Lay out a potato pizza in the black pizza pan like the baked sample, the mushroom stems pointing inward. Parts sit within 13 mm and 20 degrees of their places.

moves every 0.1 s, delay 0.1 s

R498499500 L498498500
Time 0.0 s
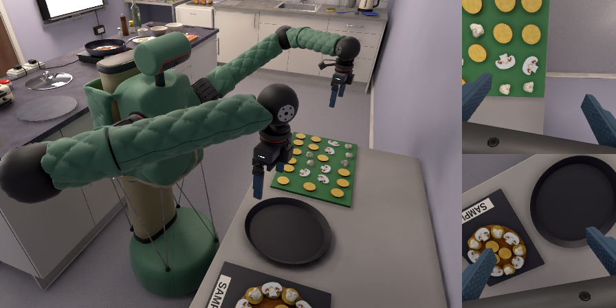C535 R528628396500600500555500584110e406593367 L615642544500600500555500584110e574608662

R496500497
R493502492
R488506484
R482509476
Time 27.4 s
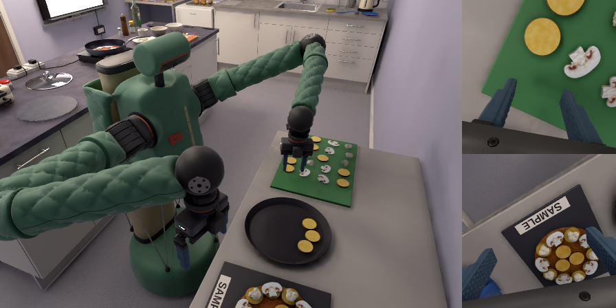C535 R489640357500600500562500579110e367620362 L563681481500600500600500495054e593601602

L497504530501493500500
L498503519500495500500
L499501510500497500500
L500499504
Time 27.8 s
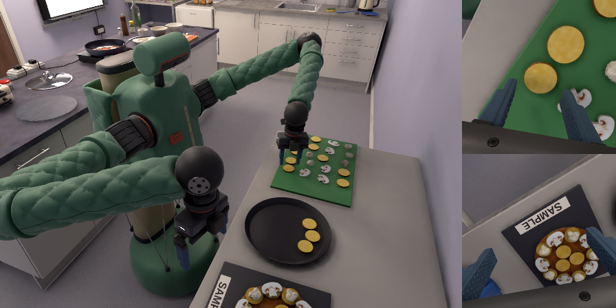C535 R489641357500600500562500579110e367620362 L562683490500600500600500503054e593602610

hold
hold
L500507502
L500516503
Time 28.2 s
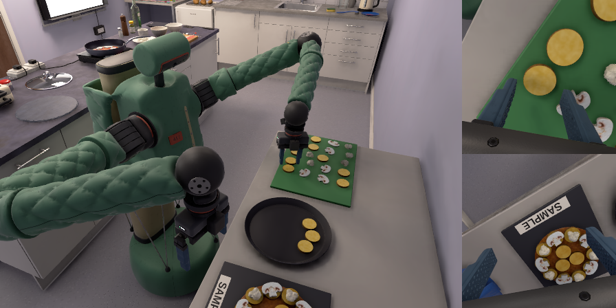C535 R489641357500600500562500579110e368620362 L562684490500600500600500503054e593602610

L501519503
L501516502
L500508501
L499503501e501500494
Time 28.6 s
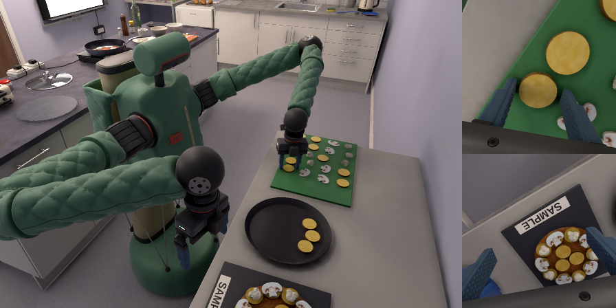C535 R489641357500600500562500579110e368620362 L562690490500600500600500503054e594606609

hold
L499499502500500500486
hold
hold
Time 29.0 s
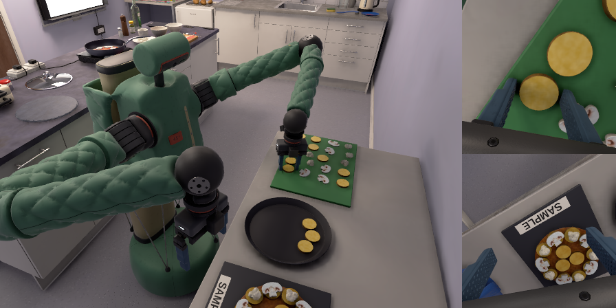C535 R489641357500600500562500579110e367620362 L562691491500600500600500503046e594605609

hold
hold
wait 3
L500493501
L500487500
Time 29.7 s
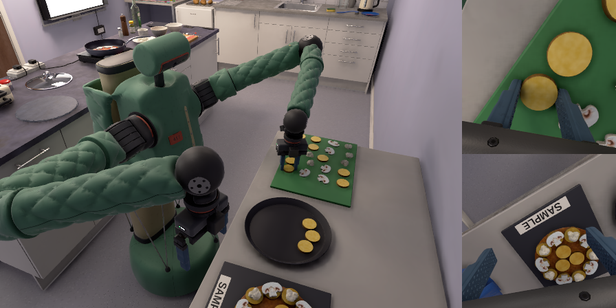C535 R489641357500600500562500579110e367620362 L562691491500600500600500503043e594605609

L499480494
L499478486
L499481473e500491469
L498485461500499500500e500490456
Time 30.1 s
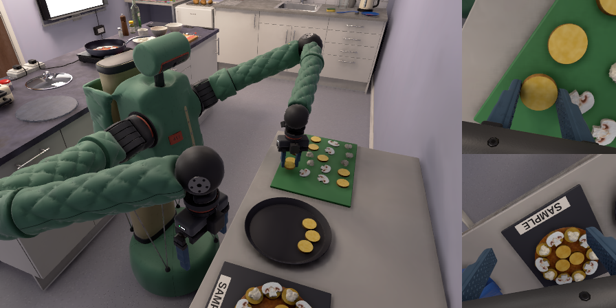C535 R489640357500600500562500579110e367620362 L562684488500600500600500503043e593602607

L498489450e500492445
L498493445e499496440
L498498444e498500439
L498501444e497504439
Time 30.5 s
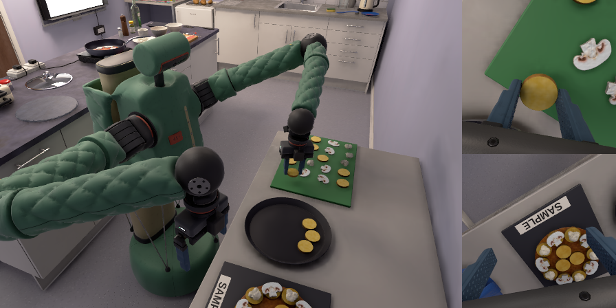C535 R489641357500600500562500579110e368620362 L561680465500600501600500504043e592598582

L498505443e495507437
L498508443e494511438
L499509449e494513446
L499509459499499499500e494513454
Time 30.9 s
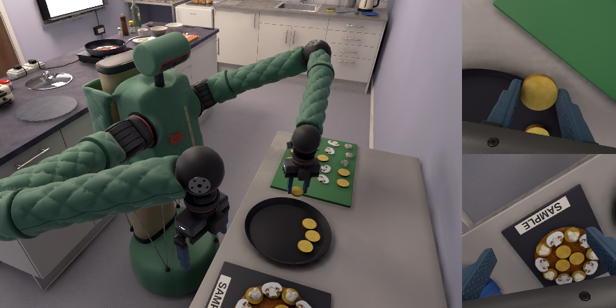C535 R489641357500600500562500579110e368620362 L561682441499600501600501504043e590600559

L499507472e495511466
L499504483e497509477
L500501493e499508486
Le499506491
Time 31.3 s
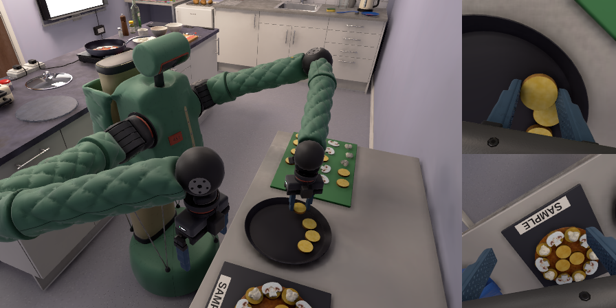C535 R489641357500600500562500579110e368620362 L561685430500600500600500505043e589602551

hold
hold
L500507501
L500514501
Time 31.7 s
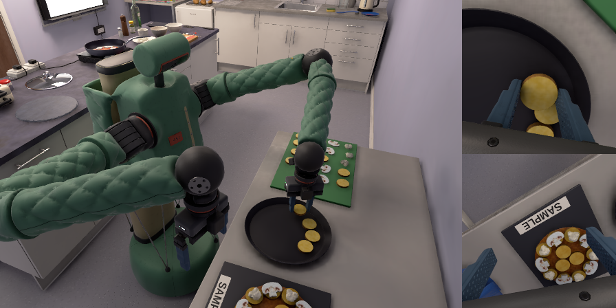C535 R489640357500600500562500579110e368620362 L561686429500600500600500505043e588603550

L500515502
L500510502
L500505502
L499502501500500500508
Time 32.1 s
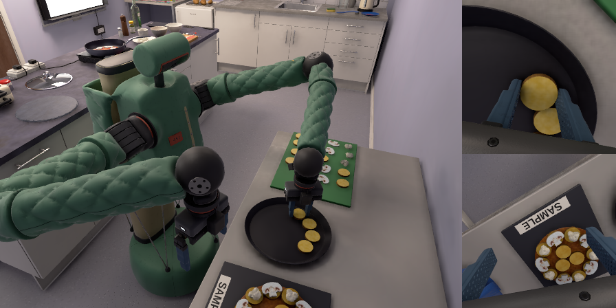C535 R489641357500600500562500579110e368620362 L561692429500600500600500505043e589606549

hold
hold
L500498502
Le499502494
